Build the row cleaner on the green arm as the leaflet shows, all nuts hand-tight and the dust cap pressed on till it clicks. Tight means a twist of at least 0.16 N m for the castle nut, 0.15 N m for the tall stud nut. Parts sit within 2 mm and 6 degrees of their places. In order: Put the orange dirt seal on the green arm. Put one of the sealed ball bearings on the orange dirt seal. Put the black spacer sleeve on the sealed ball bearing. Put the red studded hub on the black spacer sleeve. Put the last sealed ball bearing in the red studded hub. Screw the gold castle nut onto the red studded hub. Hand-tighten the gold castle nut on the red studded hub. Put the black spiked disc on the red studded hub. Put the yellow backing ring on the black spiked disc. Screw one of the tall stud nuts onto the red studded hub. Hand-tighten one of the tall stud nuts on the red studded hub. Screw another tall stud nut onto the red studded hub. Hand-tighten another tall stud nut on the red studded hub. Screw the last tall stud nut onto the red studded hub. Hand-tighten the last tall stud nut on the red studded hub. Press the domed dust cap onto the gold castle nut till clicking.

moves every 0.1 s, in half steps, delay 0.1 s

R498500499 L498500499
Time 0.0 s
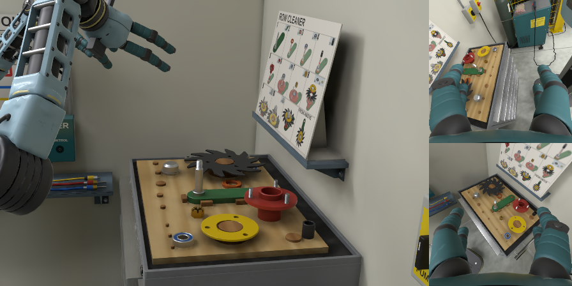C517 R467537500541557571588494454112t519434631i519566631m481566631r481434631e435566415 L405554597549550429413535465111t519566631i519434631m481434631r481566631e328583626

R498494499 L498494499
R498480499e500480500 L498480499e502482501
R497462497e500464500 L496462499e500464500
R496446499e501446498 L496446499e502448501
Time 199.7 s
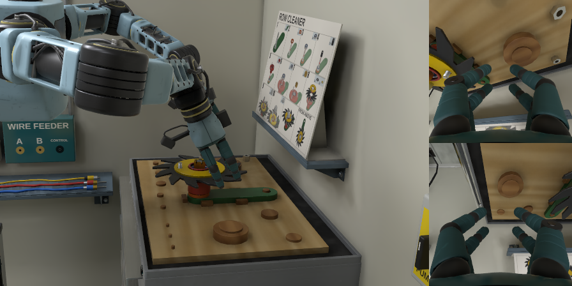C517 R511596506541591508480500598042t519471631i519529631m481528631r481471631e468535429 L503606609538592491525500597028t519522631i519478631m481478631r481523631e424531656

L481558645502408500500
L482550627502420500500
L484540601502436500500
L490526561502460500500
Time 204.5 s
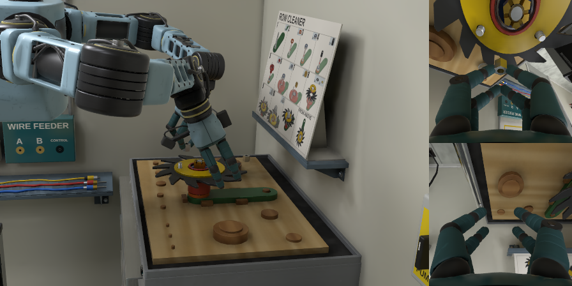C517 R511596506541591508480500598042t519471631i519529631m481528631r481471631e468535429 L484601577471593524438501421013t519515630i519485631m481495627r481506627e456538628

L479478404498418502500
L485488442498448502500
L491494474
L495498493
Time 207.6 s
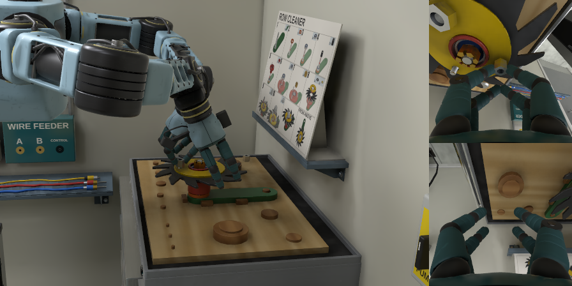C517 R511596506541591508480500598042t519471631i519529631m481528631r481471631e468535429 L483607564484593534410500457013t519515630i519485631m481495627r481506627e461540615

L511502504502636500500
L510502502502636500500e493472523
L510502500502636498500e489468533
L509502496502634498500e484468540
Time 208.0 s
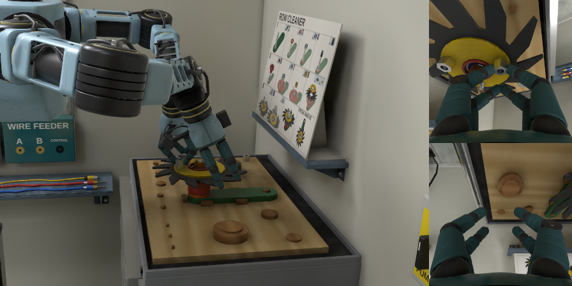C517 R511596506541591508480500598042t519471631i519529631m481528631r481471631e468535429 L486607565515593535407501538013t519515630i519485631m481495627r481506627e461535617

Re504498501 L507502493502634500500e480468549
L506502493502634500500e473468554
L504502493502636500500
L500502490500636500500
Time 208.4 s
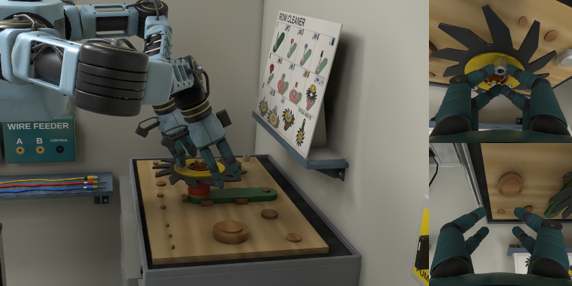C517 R511596506541591508480500598042t519471631i519529631m481528631r481471631e468535429 L488607563536592513464500593013t519514630i519485631m481495627r481506627e458529624

L496502489500636500500
L494502491500636498500e459476553
L491502492500636498500
L489502494500636498500
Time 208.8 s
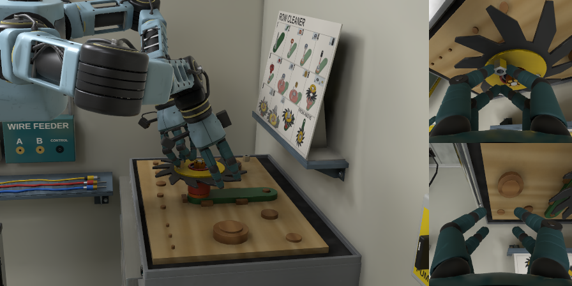C517 R511596506541591508480500598042t519471631i519529631m481528631r481471631e468535429 L488607560535593486535500594013t519514630i519485631m481495627r481506627e451525635

L489502494500634500500
L488502498500634500500
L488502498498630500500
L488502500498612500500
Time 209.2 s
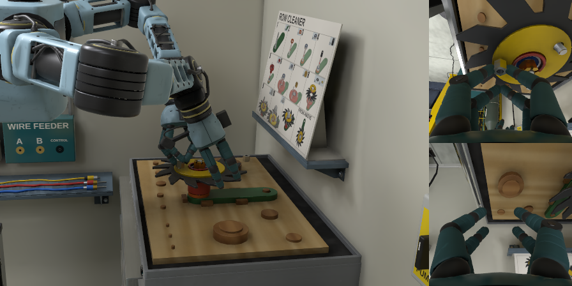C517 R511596506541591508480500598042t519471631i519529631m481528631r481471631e468535429 L485607558511593465596500528013t518514630i519485631m481495627r481506627e447523639

L489502502496588499500e512526490
L491502502498554500500e510514490
hold
hold
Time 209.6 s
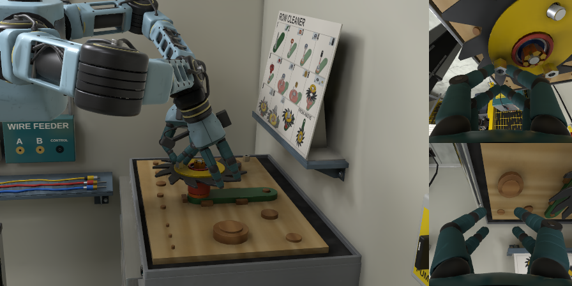C517 R511596506541591508480500598042t519471631i519529631m481528631r481471631e468535429 L484607557492592463598500480013t518514630i519485631m481495627r481506627e449527638

Li500521491
hold
L498500502
hold
hold
L498500502
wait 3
Lm500508496
Lt500489496i500520491m500507496r500492496
Lt500495498i500510496m500503498r500497498
Lt500501500i500499500m500498500r500502500
Lt500502500i500497500m500496500r500504500
Lt500503500i500497500m500495500r500505500
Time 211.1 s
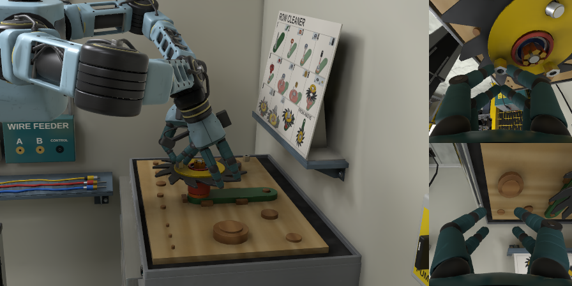C517 R511596506541591508480500598042t519471631i519529631m481528631r481471631e468535429 L483607557492592463598500479015t519515630i519484631m481494627r481507627e449527637

Li500498500
Lm500498500r500502500
L500498500500472500500m500495502r500505502
L504500501500426500500t500501500i500499500m500493503r500506503
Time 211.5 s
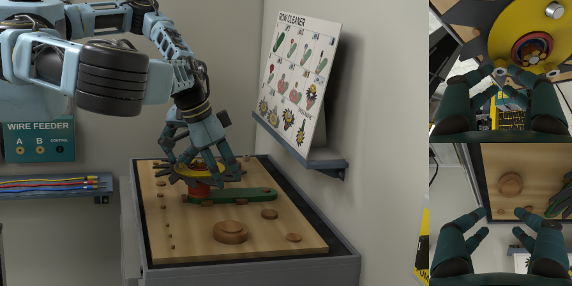C517 R511596506541591508480500598042t519471631i519529631m481528631r481471631e468535429 L484607558492592463598500478020t519518630i519481631m481489627r481511627e449528637

L508500502500388498500m500493503r500507503e489458506
L507500504498370500500e495450495
L507498506498366500500m500497501e505466485
L507498507498364500500e514492480
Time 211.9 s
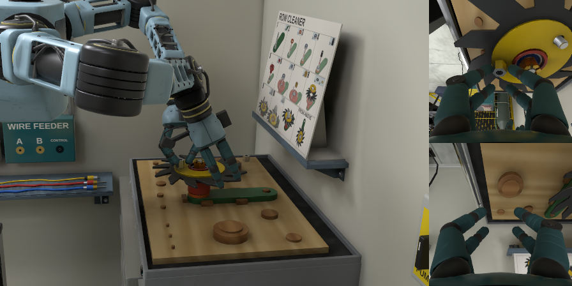C517 R511596506541591508480500598042t519471631i519529631m481528631r481471631e468535429 L486608558513593465594499534022t519519630i519480631m481483630r481518630e447522638

L506498509498362500500t500500501e524512474
L506496509498362498500m500499501e535520460
L504496511498362498500e538524453
L502498513498362498500r500501501e543526439
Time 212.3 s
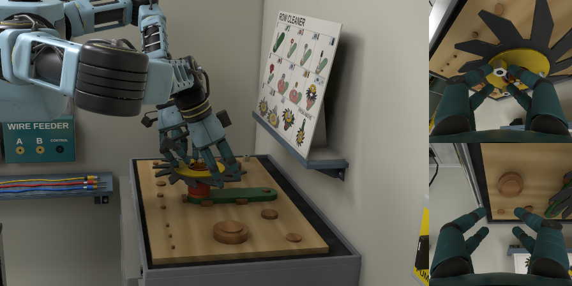C517 R511596506541591508480500598042t519471631i519529631m481528631r481471631e468535429 L488608560535593485539500592022t519519631i519480631m481481631r481519630e451522634

L497500514500362498500e542528435
L493498513500362500500e538528436
L489500512500362500500e531532439
L487498512500362500500e526532444
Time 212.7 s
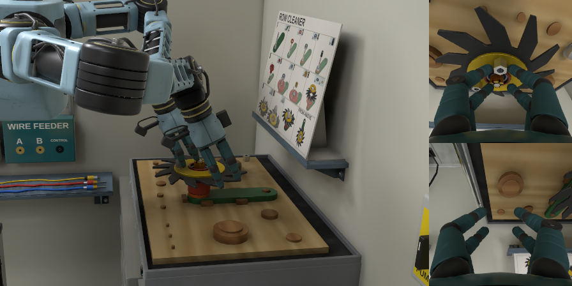C517 R511596506541591508480500598042t519471631i519529631m481528631r481471631e468534429 L488607563535592516457500590022t519519631i519480631m481481631r481520631e458526624

Re502502500 L484500509500364500500e519534455
L482498507500364500500e513534464
L481502502500364500500e510534473
L484498501500364500500
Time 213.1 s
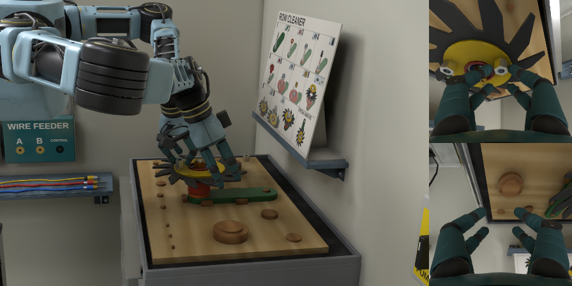C517 R511597506541591508480500598042t519471631i519529631m481528631r481471631e468534429 L485608565510593536404500527022t519519632i519480631m481481631r481520631e461532615

L484500499500366500500
L486498497500366500500
L487500495500366500500e492524519
L487500493500364500500e488520530
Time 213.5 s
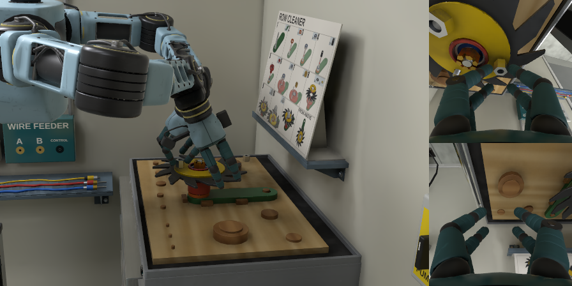C517 R511596506541591508480500598042t519471631i519529631m481528631r481471631e468535429 L482607564480593532415500447022t519519631i519480631m481481631r481520631e462538614

L489500492500364500500e484516540
L492500488500364500500
L496500489500378500500
L498500491500402500500t500498500i500501500m500502500r500498500
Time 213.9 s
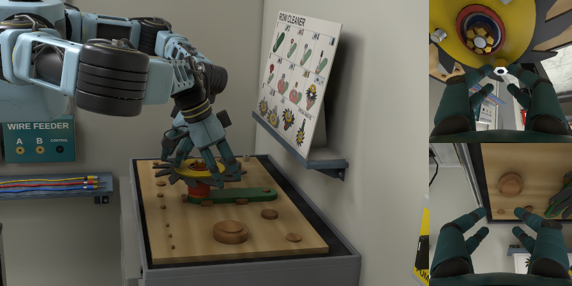C517 R511596506541591508480500598042t519471631i519529631m481528631r481471631e468535429 L480607562463592507483500402022t519519631i519480631m481481631r481520631e459541621

L499498496500436500500t500494500i500505500m500506500r500494500
L498498500498466500500
Li500505500m500506500r500494500
L498500502t500500499i500502500m500505500r500495500
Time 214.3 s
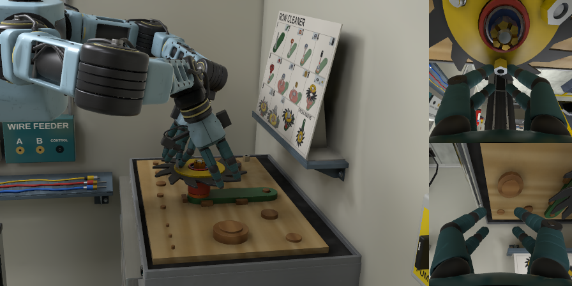C517 R511596506541591508480500598042t519471631i519529631m481528631r481471631e468535429 L481607560463593490527500404018t519516632i519482631m481484631r481517631e456543627

Lt500493497i500508497m500507497r500493497
Lt500488495i500515494m500513494r500487494
Lt500484494i500520491m500516491r500483491
Lt500485494r500487493
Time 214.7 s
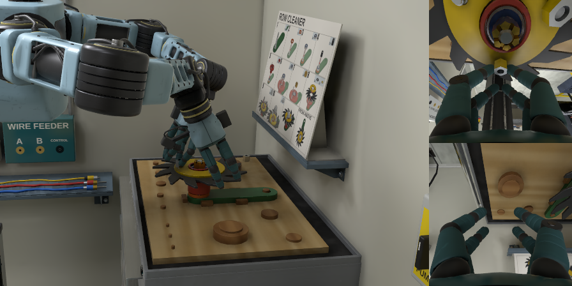C517 R511596506541591508480500598042t519471631i519529631m481528631r481471631e468535429 L481607560464592488530499405014t519515631i519485631m481492629r481508629e455543627

L497498505500528500500m500511494
L496498509500570500500e519488465
L498500512502606498500
L499500514502622498500
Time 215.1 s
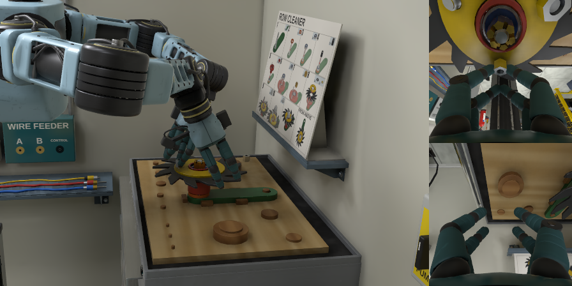C517 R511596506541591508480500598042t519471631i519529631m481528631r481471631e468535429 L480607561462592494514499401013t519514631i519485631m481495628r481506628e457542625

L502498513502626498500
L503498513500628500500
L506498511500628500500e513480468
L508498510500628500500e508476479
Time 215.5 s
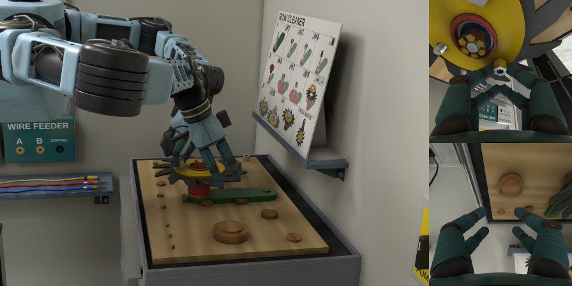C517 R511596506541591508480500598042t519471631i519529631m481528631r481471631e468535429 L481608563467593519451500413013t519514631i519485631m481495628r481506628e461540617

L511498508500626498500e508468483
L511498506502626500500
L512498502502626500500
L512498500500626500500
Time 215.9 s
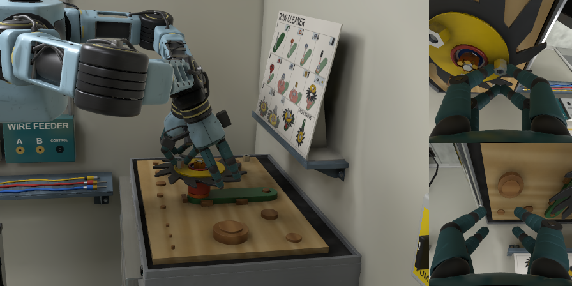C517 R511596506541591508480500598042t519471631i519529631m481528631r481471631e468535429 L483608565494593537401501483013t519514631i519485631m481495628r481506628e462535614

L511498498500626500500e490470527
L509500496500628500500e487468534
Re502500500 L507498493500628500500e481468543
L506498491500626500500e475472552
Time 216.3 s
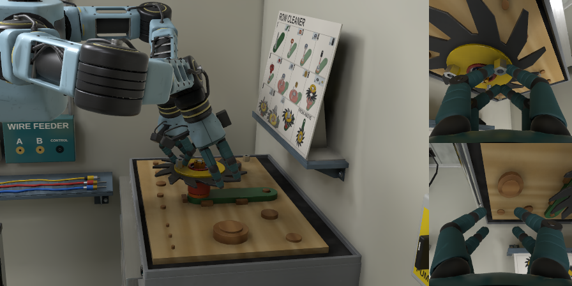C517 R511596506541591508480500598042t519471631i519529631m481528631r481471631e468534429 L486607565519592533413500550013t519514631i519485631m481495628r481506628e461530618

L504498489500626500500e470476557
L502498488500626500500e466476558
L500498488500628500500e461476561
L496498489500628500500e460478555
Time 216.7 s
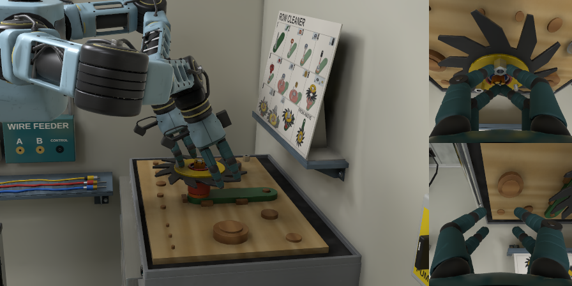C517 R511596506541591508480500598042t519471631i519529631m481528631r481471631e468535429 L488608562538592507483500599013t519514631i519485631m481495628r481506628e456525627

L494498489500628500500e461478549
L492498490500626500500e468476536
L489498492500626500500
L487498493500626500500
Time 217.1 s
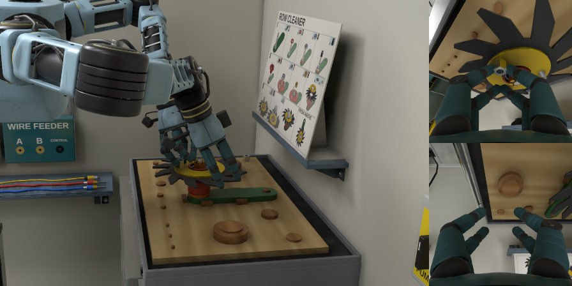C517 R511596506541591508480500598042t519471631i519529631m481528631r481471631e468535429 L487608559531592478558500581013t519514631i519485631m481495628r481506628e449521636

L487498495500626500500
L486498497498626500500
L486498499498628502500
L485498503500628502500t500487495i500521491e522548482
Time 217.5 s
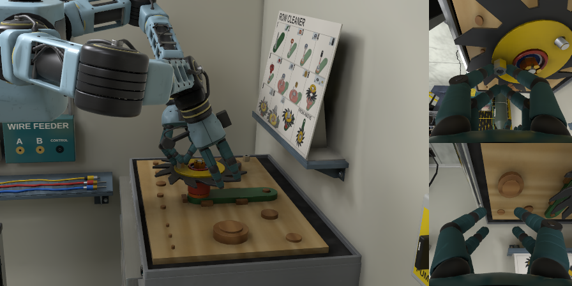C517 R511596506541591508480500598042t519471631i519529631m481528631r481471631e468535429 L485608558508593463598499518013t519514631i519484631m481495628r481506628e448522638

L485498503500614502500e526534473
L487498503498594502500e524522470
L491498502498562502500
L493498503500532500500
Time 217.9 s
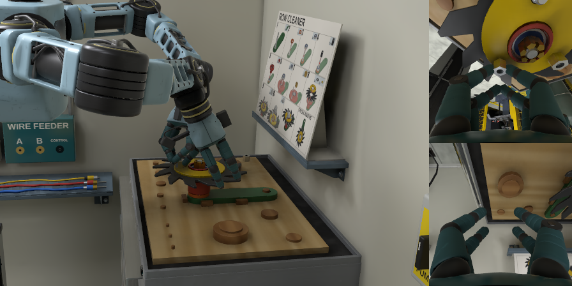C517 R511596506541591508480500598042t519471631i519529631m481528631r481471631e468535429 L482608558481592467586500449013t519514631i519484631m481495628r481506628e451529635

L496498501
hold
hold
Lt500491497i500515494m500507497r500492497
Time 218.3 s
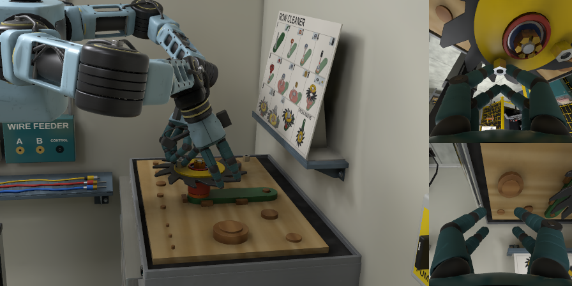C517 R511596506541591508480500598042t519471631i519529631m481528631r481471631e468535429 L482608558476592470578500438014t519514631i519484631m481494628r481506628e453530633

Lt500497499i500505498m500502499r500498499
Lt500501500i500499500m500499500r500501500
Lt500503500i500497500m500497500r500503500
Lt500505500i500495500m500495500r500505500
Lm500496500
Lt500502500i500499500m500494501r500506501
Lm500493502r500506502
L498500500500490500500m500493502r500507502
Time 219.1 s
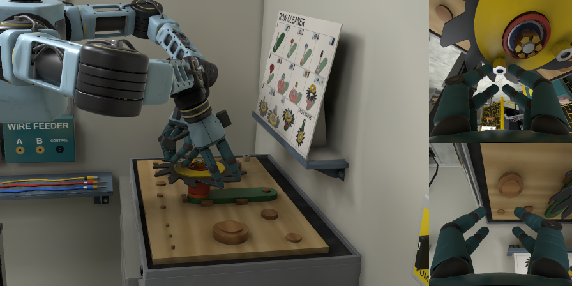C517 R511596506541591508480500598042t519471631i519529631m481528631r481471631e468535429 L482608558476592470578500438024t519519631i519479631m481489628r481512629e453530633

L502500498500450500500
L507498497500406500500m500496501r500504501e476476530
L508498500498376500500
L508496500498366500500
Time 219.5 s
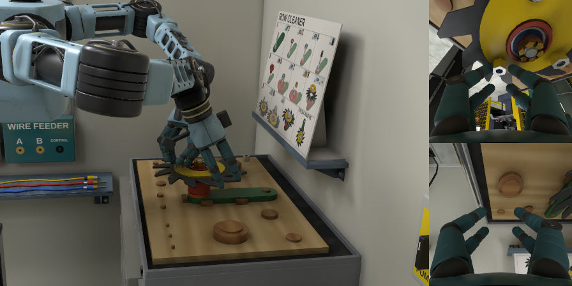C517 R511596506541591508480500598042t519471631i519529631m481528631r481471631e468535429 L483608558485593466592500460023t519519631i519480631m481482630r481518631e451528636

L508498502498364500500e487444502
L508498502498364500500
L507498504498364500500
L507496506498364500500
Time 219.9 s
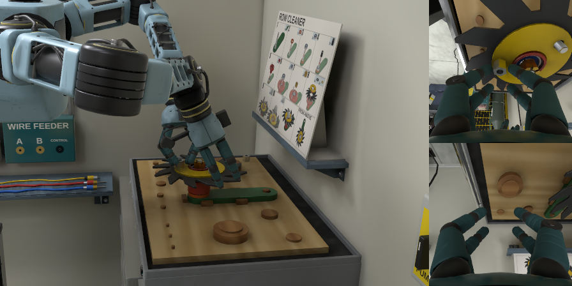C517 R511596506541591508480500598042t519471631i519529631m481528631r481471631e468535429 L486608558516593466592499540023t519519631i519480631m481481631r481519631e448519637

L506498509498362500500
L505498513498362498500
L503498515498362498500e539524447
L499498514500362498500e541520439
